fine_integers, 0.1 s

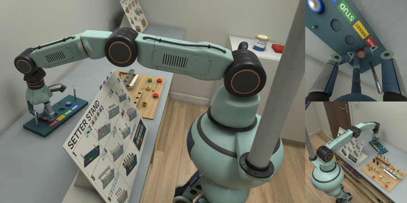R 690 4 34, -3 -7 -100, -8 99 -7, 14, tips 0 -5 145, 26 16 146, -8 5 146. Base. Camera 172 728 688, 10 -83 -56, -98 -18 10
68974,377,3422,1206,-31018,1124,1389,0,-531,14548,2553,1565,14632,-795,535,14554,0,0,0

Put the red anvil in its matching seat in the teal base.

68982,384,3449,1206,-31019,1122,52,0,-106,14300,1559,1056,14232,-160,476,14257,8,1,0
